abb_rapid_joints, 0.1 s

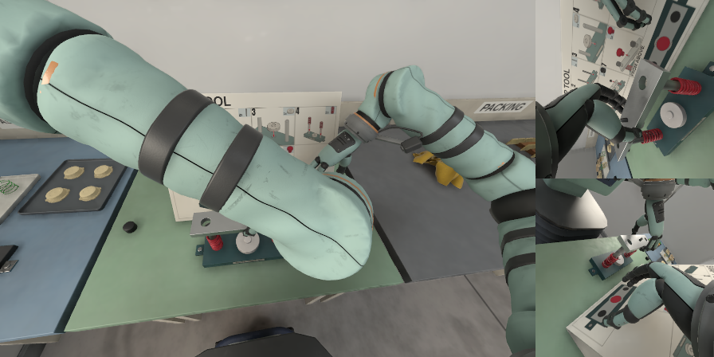R joints 68 69 -30 108 150 -105 -16, 463 -192 932, 0 0 -100, -24 97 0, 67, tips 12 -1 104, 18 79 106, 4 79 105. L joints 137 24 -90 118 133 -127 152, 387 -12 939, 1 46 -89, -100 3 0, 39, tips 13 -12 104, 18 -63 105, 4 -64 105. Torso joints 139. Base. Camera 221 -15 1242, 64 -12 -76, -15 -99 4
T_ROB_R: MoveAbsJ [67.8,68.9,-30.3,108.1,149.7,-105.3,-15.7], vmax, fine, tool0;
T_ROB_R: g_MoveTo 66.6;
T_ROB_R: Set_thumb [12.2,-0.6,104.5];
T_ROB_R: Set_index [18.1,78.6,105.5];
T_ROB_R: Set_middle [3.6,78.5,105.1];
T_ROB_L: MoveAbsJ [137.0,24.3,-90.0,117.7,133.3,-126.7,151.8], vmax, fine, tool0;
T_ROB_L: g_MoveTo 38.5;
T_ROB_L: Set_thumb [12.9,-12.4,104.4];
T_ROB_L: Set_index [18.2,-63.2,105.1];
T_ROB_L: Set_middle [3.9,-63.8,105.2];
Set_torso [138.9];
Set_base [0.0,0.0,0.0];

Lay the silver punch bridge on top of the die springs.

T_ROB_R: MoveAbsJ [67.7,69.0,-30.2,108.1,149.7,-105.2,-15.8], vmax, fine, tool0;
T_ROB_R: g_MoveTo 67.2;
T_ROB_R: Set_thumb [12.3,-0.8,104.5];
T_ROB_R: Set_index [18.1,78.8,105.5];
T_ROB_R: Set_middle [3.6,78.9,105.2];
T_ROB_L: MoveAbsJ [137.9,23.3,-90.9,116.9,134.1,-127.0,152.2], vmax, fine, tool0;
T_ROB_L: g_MoveTo 23.6;
T_ROB_L: Set_thumb [13.6,-34.5,99.5];
T_ROB_L: Set_index [17.5,-49.7,102.0];
T_ROB_L: Set_middle [3.2,-55.2,102.8];
Set_base [0.2,0.2,0.0];
